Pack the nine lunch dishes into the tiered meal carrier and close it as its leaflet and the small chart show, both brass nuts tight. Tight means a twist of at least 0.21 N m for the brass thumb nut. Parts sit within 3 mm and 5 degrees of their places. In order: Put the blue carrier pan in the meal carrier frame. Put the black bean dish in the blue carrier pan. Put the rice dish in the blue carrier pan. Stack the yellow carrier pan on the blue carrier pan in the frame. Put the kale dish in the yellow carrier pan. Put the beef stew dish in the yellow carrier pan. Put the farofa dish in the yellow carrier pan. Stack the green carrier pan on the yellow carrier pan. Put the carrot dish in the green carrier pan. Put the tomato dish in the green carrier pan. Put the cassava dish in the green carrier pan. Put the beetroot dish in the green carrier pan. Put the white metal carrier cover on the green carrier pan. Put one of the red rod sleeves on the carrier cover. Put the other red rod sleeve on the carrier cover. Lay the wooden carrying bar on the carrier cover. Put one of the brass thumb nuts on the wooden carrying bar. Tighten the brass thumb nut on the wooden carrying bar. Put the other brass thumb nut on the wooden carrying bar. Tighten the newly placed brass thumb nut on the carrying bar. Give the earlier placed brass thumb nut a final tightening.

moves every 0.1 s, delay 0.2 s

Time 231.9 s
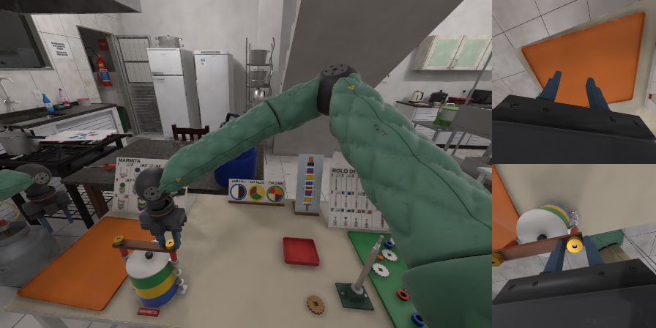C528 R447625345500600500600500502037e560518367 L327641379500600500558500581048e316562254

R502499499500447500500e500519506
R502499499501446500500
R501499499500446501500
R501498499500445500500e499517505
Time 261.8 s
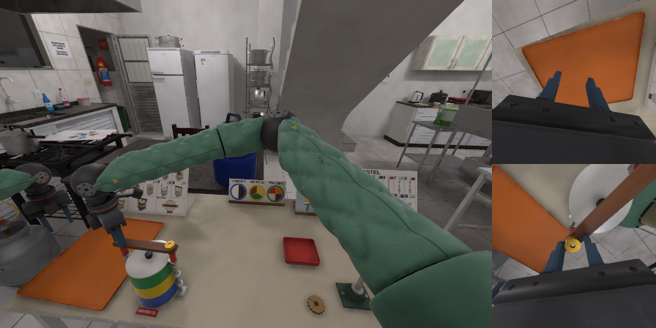C528 R406625349500600500577500436037e529543369 L328641379500600500558500581048e317562254

R501482499
R504467499500499500500
R509457499500498500533
R525459500500493500500
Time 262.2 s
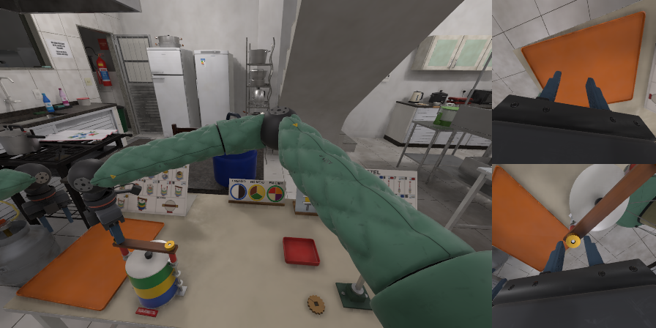C528 R406620349500600500577500436037e529541369 L328641379500600499558500581048e317562254

R541467502500489500500
R553473504500486500500
R556480504500484500500
R548485503500486500500
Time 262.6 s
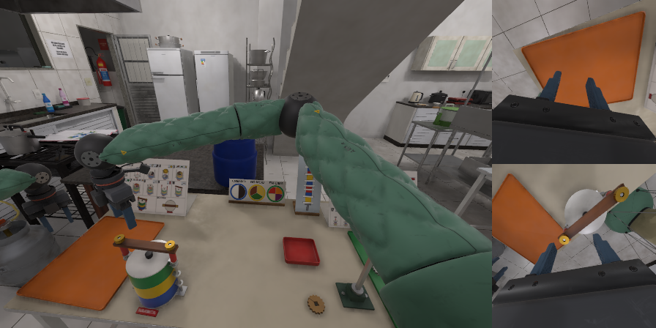C528 R419604350500600500584500446070e541532370 L328641379500600500558500581048e317562254

R535489501499490500500
R521493500499494499500
R511496499500497499500
hold
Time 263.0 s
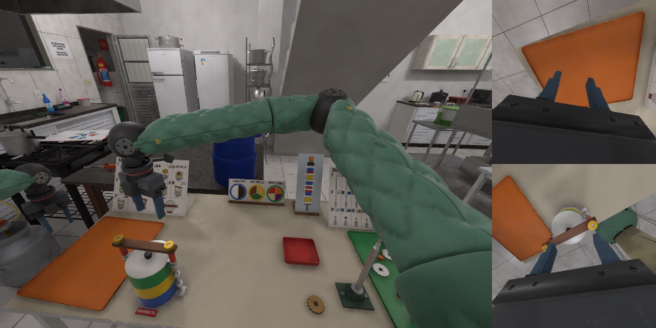C528 R437598351499600500592501462070e560530371 L327641379500600499558500581048e316562254

hold
hold
hold
hold
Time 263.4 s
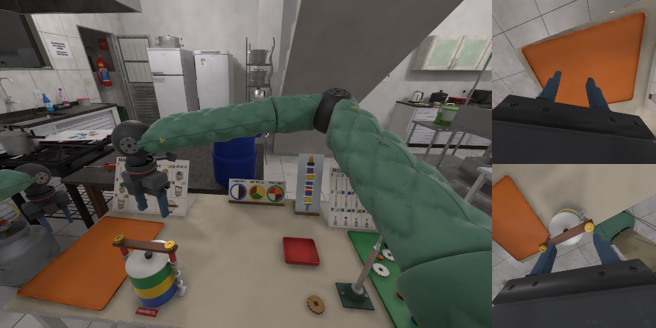C528 R438598351500600500593500463070e563530371 L328641379500600500558500581048e317562254

R502499499
hold
hold
hold
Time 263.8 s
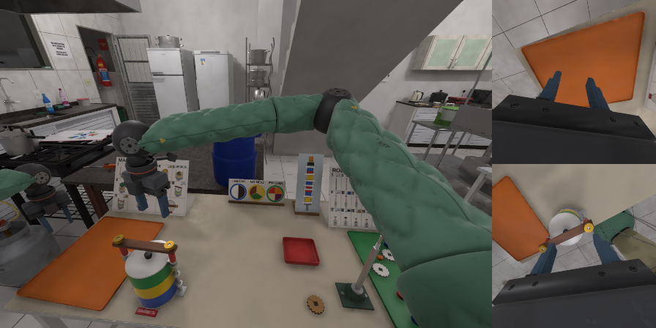C528 R439598351500600500593500463070e563530371 L327641379500600500558500581048e316562254

hold
hold
hold
hold
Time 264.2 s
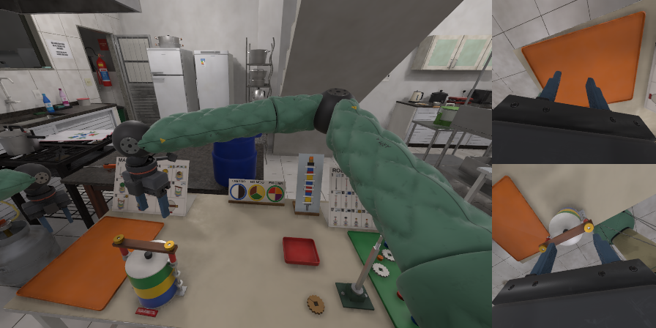C528 R439598351500600500593500463070e563530371 L327641379500600500558500581048e317562254

done
